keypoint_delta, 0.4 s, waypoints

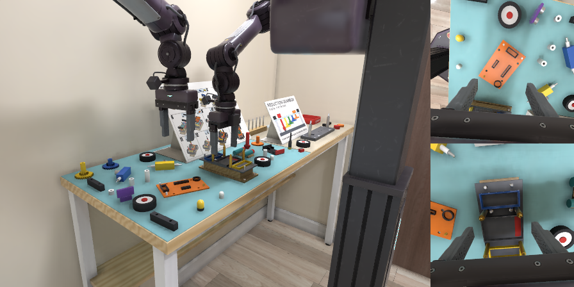R 32 280 880, 0 100 0, 64 0 77, 93. L -101 201 742, 0 100 0, -84 0 55, 78. Base. Camera 364, 0 29 96, 100 -1 0

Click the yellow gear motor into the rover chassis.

R541448536501500500501499500 L478521548556499541444499460 B500500500
